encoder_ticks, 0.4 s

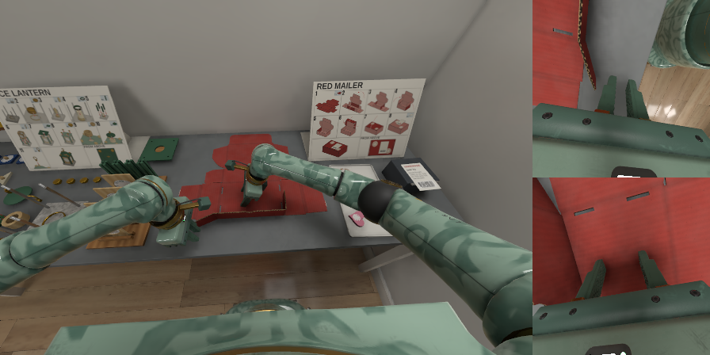R joints 61 8 -73 74 86 -82 -8, 487 59 18, 0 38 -93, 100 0 0, 51. L joints 41 52 -58 130 92 -109 11, 342 192 65, 0 -13 -99, -100 -1 0, 16. Torso joints 295. Base. Head -3 53. Camera 156 -4 572, 60 -3 -80, -5 -100 0
2742,2143,1213,2892,3028,1119,1956,51,2515,2641,1392,3528,3099,805,2178,16,295,0,0,2048,2014,2654

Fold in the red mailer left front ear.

2735,2139,1212,2879,3020,1129,1945,51,2492,2632,1390,3499,3063,831,2146,16,295,0,0,2048,2014,2655
